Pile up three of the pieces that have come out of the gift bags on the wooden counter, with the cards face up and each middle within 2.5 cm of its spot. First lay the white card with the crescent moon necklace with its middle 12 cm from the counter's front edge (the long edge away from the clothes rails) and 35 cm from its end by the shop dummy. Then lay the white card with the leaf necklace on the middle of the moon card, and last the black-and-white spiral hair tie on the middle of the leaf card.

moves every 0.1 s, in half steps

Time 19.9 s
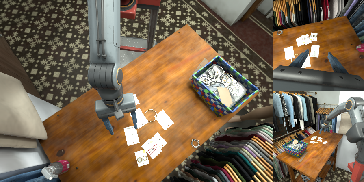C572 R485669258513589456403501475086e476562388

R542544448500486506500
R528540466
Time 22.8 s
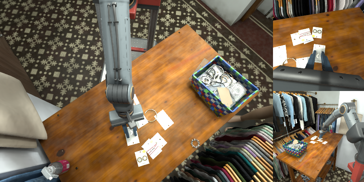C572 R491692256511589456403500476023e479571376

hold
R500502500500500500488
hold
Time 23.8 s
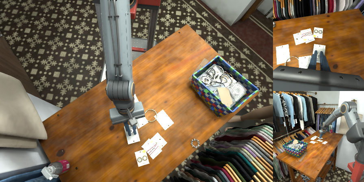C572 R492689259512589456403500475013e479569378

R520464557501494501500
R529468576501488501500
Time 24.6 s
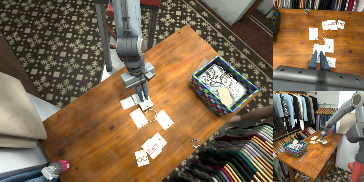C572 R506681298521590461412499452013e481553407

R537502596501480499500
R537508599501480499500
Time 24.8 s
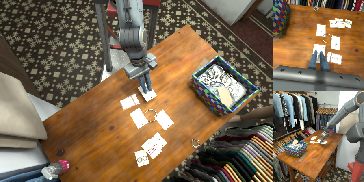C572 R510681308524590463416499446013e481551414

R536510598501480499500
R536514592501482499500
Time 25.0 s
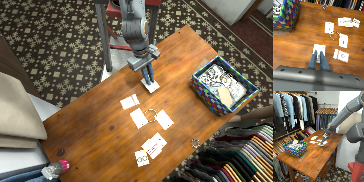C572 R514683319526590464420500440013e480550421

R533518586501486499500
R529524576503490500500
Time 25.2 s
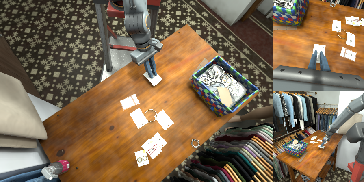C572 R517685328528590466423500436013e480549427

R523526563503492500500
R516528547
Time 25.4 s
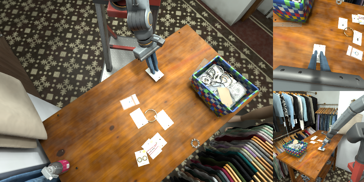C572 R520688335529590467425500434013e480548429

R511528533
R508526517500500500500
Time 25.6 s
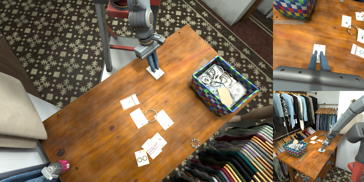C572 R521691338529590467425500434013e480548429

R502520509
R500510503
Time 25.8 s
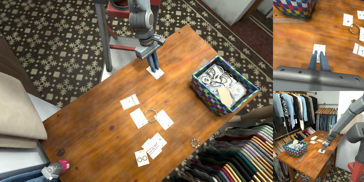C572 R521693338529590467425500434013e481549428

hold
R500504500
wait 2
R500502500500500500507
R500500500
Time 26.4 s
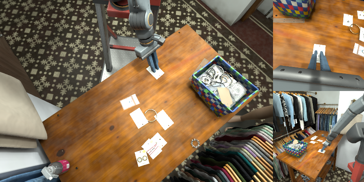C572 R521693338529590467425500434013e481549428

R500498500
hold
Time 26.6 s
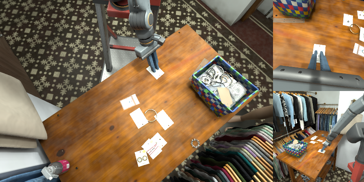C572 R521692338529590467425500434013e480549428

hold
hold
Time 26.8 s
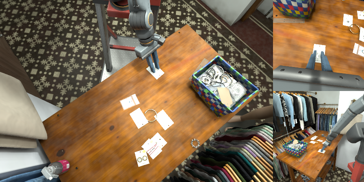C572 R521692338529590467425500434020e480549428

hold
hold
R498480489
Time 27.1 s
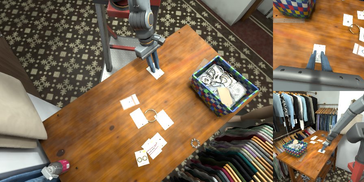C572 R521692338529590467425500434020e480549428

R491462473501502499500
R479456448503504497500
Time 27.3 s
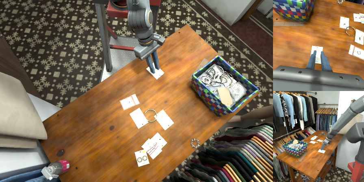C572 R520687334529590467424501435020e480548430

R473462427502506496500
R468470410503508494500
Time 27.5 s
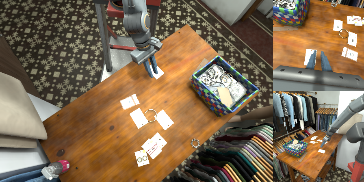C572 R516683325530590467423503437020e480549427

R466478401503510494500
R465486397503510494500
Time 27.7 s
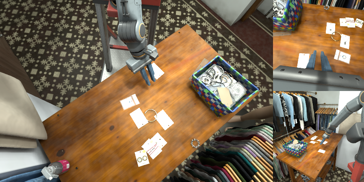C572 R513681314531589468420506440020e480550420

R464490399503510494500
R463498398502510493500
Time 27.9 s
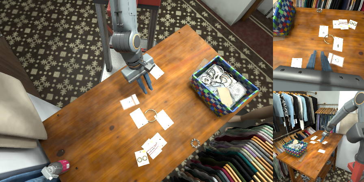C572 R509680303532589468419509443020e479552412

R464502399502510493500
R466508401502508496500
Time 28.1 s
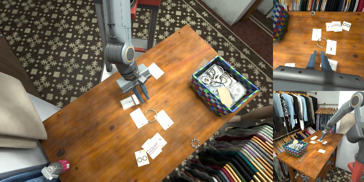C572 R505681292533589468417511446020e478555403

R468514407502508496500
R473518424
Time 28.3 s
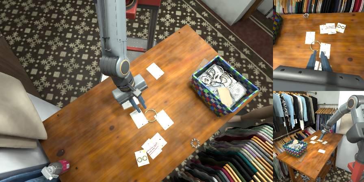C572 R501683282534589468416513448020e477559394

R480522443499504499500
R486524464
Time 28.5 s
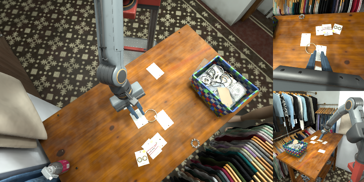C572 R500685277534589468415514449020e476562388

R492524480
R498514491500500500500
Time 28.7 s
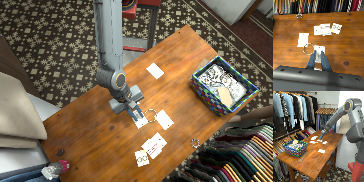C572 R499688275534588468415514449020e476564385

hold
hold
hold
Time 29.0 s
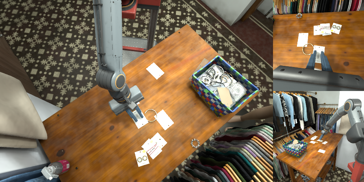C572 R499688275534589468415514449020e476564384

hold
R501510501
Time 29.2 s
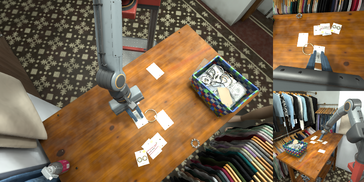C572 R499688275534588468415514449020e476564385

R500518503499500501500
R499520501
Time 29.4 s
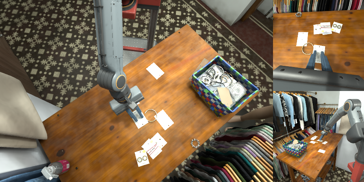C572 R499690275533588467415513449020e476565384

R500514500
R500510500
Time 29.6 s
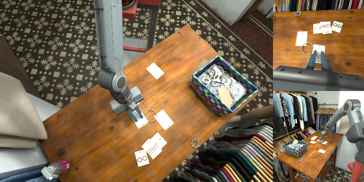C572 R499692275533588467415513449020e476565383

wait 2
R500502500500500500489
hold
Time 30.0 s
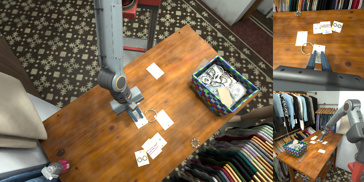C572 R499692275533588467415513449020e476565383

hold
hold
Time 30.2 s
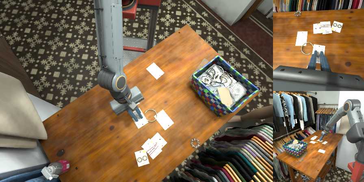C572 R499692275533588467415513449009e476565383

hold
R500502500500500500497
